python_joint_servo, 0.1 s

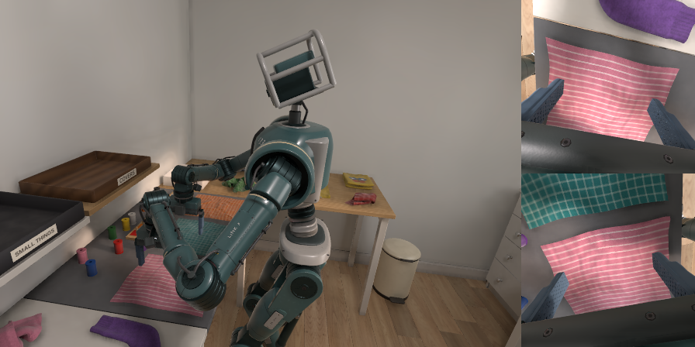R joints 55 6 -70 95 55 -106 -11, 384 44 155, 0 1 -100, -100 1 0, 110. L joints 34 50 -42 119 61 -104 -40, 381 242 150, 0 -1 -100, 100 -1 0, 110. Torso joints 448. Base. Camera 19 928 732, 11 -93 -35, -99 -14 6
right.servo_j([0.961, 0.097, -1.224, 1.664, 0.964, -1.843, -0.196])
right.gripper.move(0.110)
left.servo_j([0.587, 0.870, -0.735, 2.069, 1.056, -1.810, -0.701])
left.gripper.move(0.110)
torso.move(0.448)
base.move(0.000, 0.000, 0.000)

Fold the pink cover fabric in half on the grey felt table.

right.servo_j([0.960, 0.098, -1.225, 1.670, 0.963, -1.845, -0.192])
left.servo_j([0.585, 0.872, -0.735, 2.074, 1.056, -1.811, -0.698])
base.move(0.011, 0.001, 0.012)
